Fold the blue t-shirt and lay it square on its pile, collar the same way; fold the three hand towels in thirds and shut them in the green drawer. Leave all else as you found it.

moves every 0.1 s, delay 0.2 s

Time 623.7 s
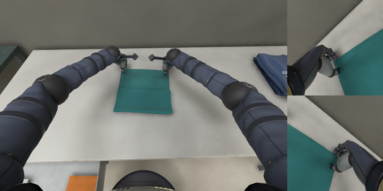C555 R533644402500600501507499600037t515521625i521573625m504573625r488573622l473575609e574582310 L470644407500600502494502400037t515479624i521427625m504427625r487427622l472425609e432578312 E500554

R500503500 L500502499
R500503499 L500502499
R501503499
R501504499t500500499 L500501499
R501504499 L501502499
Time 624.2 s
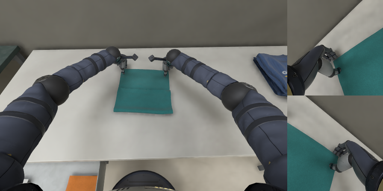C555 R533645402500600501507499600037t515521625i521573625m504573625r488573622l473575609e574583309 L470645407500600502494502400037t515479624i521427625m504427625r487427622l472425609e432578312 E500554

L500503500
R501503499 L500503500
R502503499 L500503500
R502504499i500499500 L500504500
L500504499
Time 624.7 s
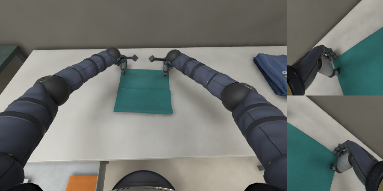C554 R534645402500600501506499600036t515522624i521573625m504572625r488573622l473575609e574583309 L470645407500600502494502400037t515479624i521427625m504427625r487427622l472425609e432578312 E500554

R502504499t500499501
hold
Rt500498501
hold
Rm500500501
Rt499502500i500496500m500496500r500496500l500496500 Lt500497500i500503500m500504500r500505500l500505500
R501505499t499504500i500495500m500495500r500495500l500495500 L500504499t500496500i500504500m500505500r500506500
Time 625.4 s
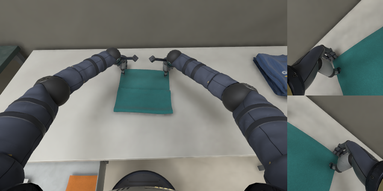C554 R534645402500600501506499600035t516522624i521572625m504572625r488573622l473575609e575583310 L470646407500600502494502400036t515478624i521427625m504427625r487427622l472425609e432579312 E500554

R501505498i500495500m500495500r500495500l500495500 L500504498i500504500r500506500l500506500
R501505497t499504500i500495500m500495500r500495500l500495500 L499504498t501496500i500504500m500505500r500506500l500505500
R501505498t499504500i500495500m500495500r500495500l500495500 L499505498t501497500i500504500m500505500r500506500l500505500
R501505498t499504500i500495500m500495500r500495500l500495500 L499505498t501497500i500504500m500505500r500506500l500505500
R501505497t499504500i500495500m500495500r500495500l500495500 L499505498t500497500i500504500m500505500r500506500l500505500
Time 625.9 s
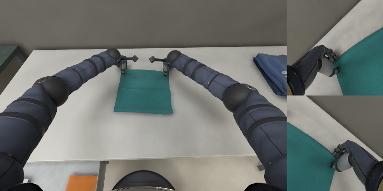C554 R534645401500600501506499600025t516526624i521566625m504566625r488567622l472568609e575583309 L470646406500600502494502400026t515474624i521432625m504433625r487435622l472433609e431579312 E500554

Rt499504500i500495500m500495500r500495500l500495500 L499505498t500497500i500504500m500505500r500506500l500505500
R501506498t499504500i500494500m500495500r500495500l500495500 L499505498i500504500m500505500r500506499l500505500
R501505497t499504500i500494500m500496500r500495500l500495500 L499505498t501497501i500504500m500505500r500506499l500505500
R501505497t500504500i500494500m500496500r500495500l500495500 L499505498i500504500m500505500r500506500l501505500
R502506498t500504500i500493499m500496500r500495500l500495500 L499505498t500497501i500505500m500505500r500505500l501505500
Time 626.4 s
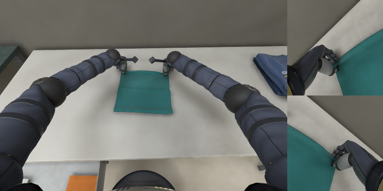C554 R534645400500600501506499600012t515532624i521559626m504558625r488559622l472560609e577584309 L470646404500600502494502400015t515469624i521438625m504441625r487444622l472440609e429579312 E500554

R501506498t500505500i500492499m500496500r500495500l500495500 L499505498t500496500i500505500m500505500r500505500l500505500
R501506498t499506500i500494499m500495500r500495500l500495500 Lt500495500i500505500m500506500r500504500l500505500
Rt500503500i499497499m500495500r500495500l501495500 Lt500495500i500507499m500506499l500505500
Rt500502499m500494499r500495500l501495500 Lt501498500i500507499m500507499
Rm500493499 Lt501500500i500508499
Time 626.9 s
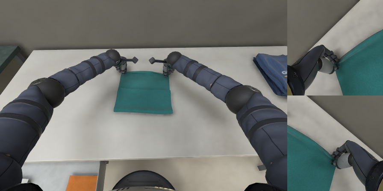C554 R534645399500600502506498600006t515534626i522555627m504554626r487551622l472553609e578584308 L470646404500600502494502400005t514465625i521443626m504447626r487452622l472448609e428580311 E500554

Rt500509498i500493498m500498499 Li500508499
Rt501514496i500491497m501498498 Lt501497499m501503498
Rt501517496i499491497 L499506499t501491498i499505498m501504498
Lt501486496i498507497m501505497
Rm500496498 Lt501485496m501506497
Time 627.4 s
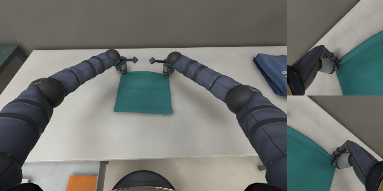C554 R534645399500600502506498600004t515534625i522554626m504552626r487547622l473548609e578584308 L470646404500600502494502400003t515466625i522447626m504450627r487453622l472451609e428580311 E500554

R501506500t502518494i499489496m500495497 L499505500t502483495i499510496m501507497
R501502499t503529488i499483493m500491496 L498500499t504472488i499517493m501510495
R501496498t506540479i498476489m501488494 L498495498t506460479i498524488m501514492
R501489495t506540478 L499487496i496523489
R500482493m501487493 L499480493
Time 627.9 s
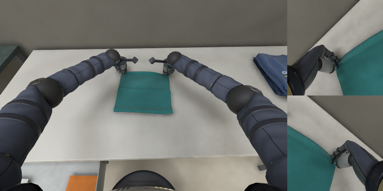C554 R534645398500600501506499600002t515537625i522554626m504554626r487547622l473548609e578584308 L470645402500600502494502400001t516464625i525448626m504449627r487453622l472451609e427579311 E500554

R500480491 L498479490
R499481490i497476488 L499482489499500500500t506461479i497524488m502515492
R500483489501500500500 L499483488500500500500
R499485487502500500500 L499484487501500500500
R499486485502500500500 L500485484502500500500
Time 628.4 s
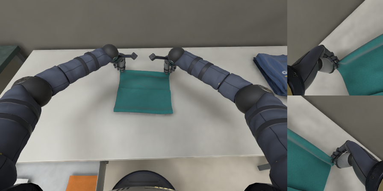C555 R534635393500600502507498600001t515538625i521553626m504554626r487547622l473548609e585582306 L470635397500600502494502400000t515463624i522447626m504449627r487453622l472451609e418576309 E500554

R499485483502499500500 L500485482503499499500
R499487481503499500500 L499487481503499499500e481496493
R500489481503500500500e515497494 L499489480502500500500
R499492481503500500500 L500491480503500500500
R499493481504500499500 L500494479504500500500
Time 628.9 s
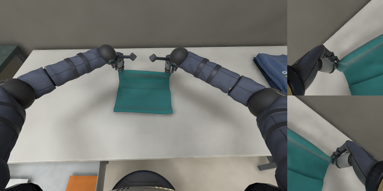C555 R533628385500600507506493600001t515538625i521553626m504554626r487547622l473548609e592582303 L469627389500600507495507400000t515463624i522447626m504449627r487453622l472451609e409575306 E500554

R499495479505499499500 L499495479505500500500
R499496478506499500500 L499496478506500499500
R499497478507499500500 L499497477507500499500
R499498478507500500500 L499497477507499500500
R499499479507500500500 L499499478506499500500
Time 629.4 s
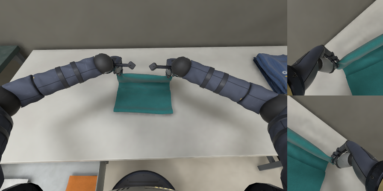C555 R533624374501599517505483598001t515538625i521554626m504554626r487547622l473548609e599583298 L469624377501598517495517402000t515462624i522447626m504449627r487453622l472451609e401576300 E500554

R499501479506499499500m501486493 L499502478506500500500
R500504479507500499500e509505490 L499505478507500500500e490506488
R499507479508500500500 L500507477508500500500e491508488
R499509479507500500500 L499509478508499499500e492511486
R499510479507499499500 L500511479507499499500
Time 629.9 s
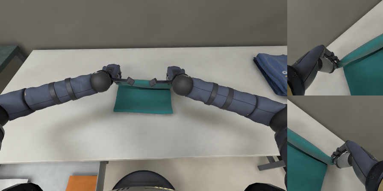C555 R532625363502595531505469595001t515538625i521554626m504554626r487547622l473548609e605586292 L468625366501595531496531405000t515462624i522447626m504449627r487453622l472451609e394580293 E500554

R500511480508499499500 L499511480507500500500
R500512482508500500500 L500511481508500500500
R499513483507500500500 L500513482508500500500
R499515483507500500500 L499515483507500500500
R499516484507499500500 L499516484507499500500
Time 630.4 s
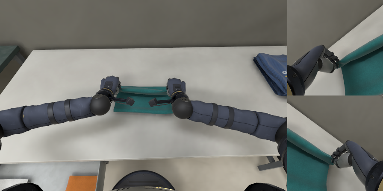C555 R532630353502590544504456590001t515539624i521554627m504554627r487547622l473548609e608592285 L468630355501590544497544410000t515462624i522446626m504448627r487453622l472451609e391586286 E500554

R500516485507499499500 L500516484507499499500
R500513489505500499500 L500514488505500499500e500508492
R499510492504500500500 L499510493504500500500
L500505497
R500502499
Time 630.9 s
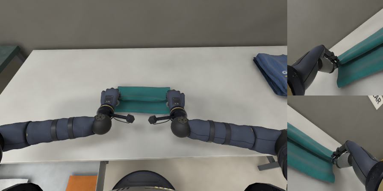C554 R532638346502584555503445584001t515539624i521554627m504555627r487547622l473548609e608598278 L468638348502584554498554416000t515462624i522446626m504448627r487453622l472451609e390593279 E500554

hold
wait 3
R501500501
hold
hold
hold
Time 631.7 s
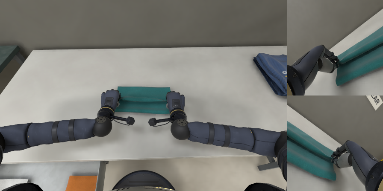C555 R532639345502583556503444583001t515539624i521554627m504555627r487547622l473548609e608599277 L468638347502583555498555417000t515462624i522446626m504448627r487453622l472451609e391594278 E500554

hold
R499499497t505538479m501486493l500501500e500498502 L499499497
R499498494t504528486i498483492m501492495r499505501l498505501 L499498494t504472487i497516493m501509494r500495501l499495501
R499496491t501505496i499501498m500505498r499517502l498512501 L499498491t501495497i499495500m500494498r499483502l498488501
R499496489499500501500t501486500i501514499m500514499r499520500l499522501 L499497489t500514500i499491498m500482498r500481500l499477500
R500496489498500501500t501482500i503517499m500516499r500515499l500517500 L500496489498501500500t501518501i500484499m500483499r500482499l500483500
R500496489497500500500t501480501i502517499m500513500r501508498l501509499 L500496489497501500500t501520501i500484498m500485499r501490499
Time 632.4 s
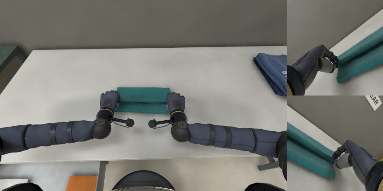C555 R532638342502583555503445583003t514539623i519556626m504558625r486557623l471556610e608599277 L468638344501583555498555417002t515461623i521442627m504444626r487443623l471443610e390594277 E500554

R500495489497500500500t500491501i500507500m500506500r501506499l501506499 L499495489497500500500t500508501i500490500m500494500r501494499l502495499
R499495489496500500500t500498500i500501500m500501500 L499495489496500500500i500498500m500499500
R499495489495500500500 L500494490495500500500t500498500
R499493490495500500500t500501500 L501493490495500500500l500499500
R499492491495500500500 L501493491495500501500
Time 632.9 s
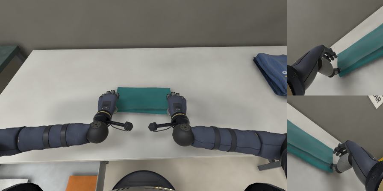C555 R531635336501587550503450587036t515521624i521572625m504572625r487571621l472573610e610598275 L468635338502587550497550414036t515479625i521428625m504428625r488428621l473427609e387593275 E500554

R499492492495500500500 L501492491495500501500
R498492492494500500500e499496506 L501492491494500500500e499494505
R498492492494500500500e499496507 L501492492494500500500
R498493494496500500500e499498504 L501493494496500500500
R498495496497500500500e499499502 L501495496497500500500
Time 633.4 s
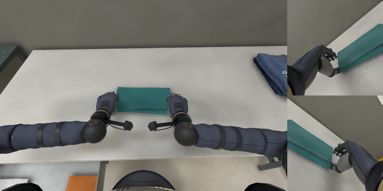C555 R531631331501591541503459591035t515522624i521572625m504572625r487572621l472574610e610597276 L468631332502591541497541409034t515478624i521428625m504429625r488428621l473426609e387591277 E500554

R499497497e499499502 L501497498
hold
R500500500 L500500500
hold
Rt500496500i500504500m500504500r500505500l501504500 L500500500499500500500t500504500i500496500m500496500r500496500l500496500
R499502503497499500500 L502502502497500501500
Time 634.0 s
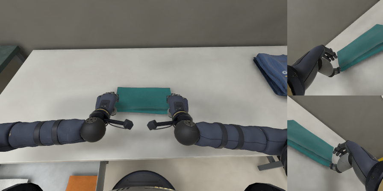C555 R530629329501593537503463593035t515522624i521572625m504572625r487572621l472574610e610596278 L468630331501593538497538407034t515478624i521428625m504429625r488428621l473426609e387589278 E500554

R497505506494498500500 L505504505495500501500t500504500
R495508509492498500500r500501500 L507508507492501501500
R495511510490497500500 L508510508490502501500
R496512508491497500500 L506512506491502501500
R497513505494497499500 L504513504493501500500
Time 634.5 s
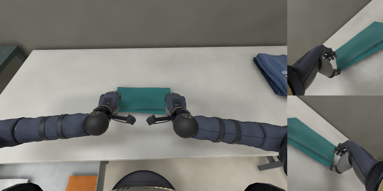C555 R528632331500596528500472596043t515518624i521576625m504576625r487576621l473578610e609596280 L471632333500596528495528404042t515482624i521424625m504425625r488424621l473422609e389590280 E500554

R498514504495498499500 L503514503495501500500
R498514503496498500500 L502514502496501500500
R499512502497498500500 L501513501496501500500
R500509501498499500500 L501509500497501500500
R500504500499499500500 L501504500e501498503
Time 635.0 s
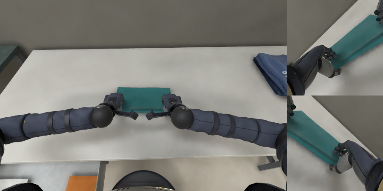C555 R527640334500598517495483598043t515518624i521576625m504576625r487576621l473578610e607596281 L473640334500599517493517402042t515482624i521424625m504425625r488424621l473422609e391590283 E500554

R500501500 L500501500
hold
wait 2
R500501500 L500501500
R500503500
R500504501 L500501500
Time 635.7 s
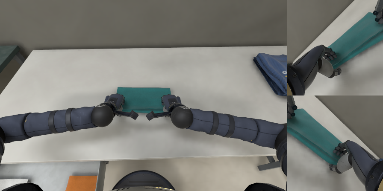C555 R527642334500599516494484599043t515518624i521576625m504576625r487576621l473578610e608596281 L473642334500599515492515401042t515482624i521424625m504425625r488424621l473422609e392590283 E500554

R500504501 L500501501
R500503500
R500503500
R500503501 L500501500
R500503501
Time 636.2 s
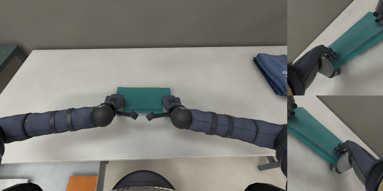C555 R527644334500599516494484599043t515518624i521576625m504576625r487576621l473578610e607596281 L473642335500599515492515401042t515482624i521424625m504425625r488424621l473422609e392590283 E500554

R500504501 L500501500
R500504501 L500501501
R500504501 L500502501
Ri499500501
hold
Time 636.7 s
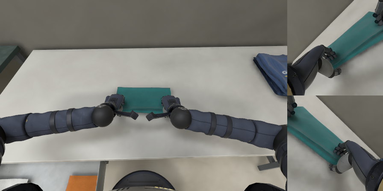C554 R527645335500599516494484599043t515518624i521576625m504575625r487576621l473578610e607597281 L473643335500599515492515401042t515482624i521424625m504425625r488424621l473422609e392590284 E500554

Rt501501501m500501501
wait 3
R501504501t501506500i501493500m500494500r500495500l500497500 L500500502t500494500i500505500m500505500r500504500l500505500
R501504503 L500500503
R501503504i500492499m500494499r500495500 L500500504i500505500m500505500r500504500l500505500
R501503504t500506499i500492499m500494499r500495500l500497500 L500500504t500496500i500505500m500505500r500504500l500505500
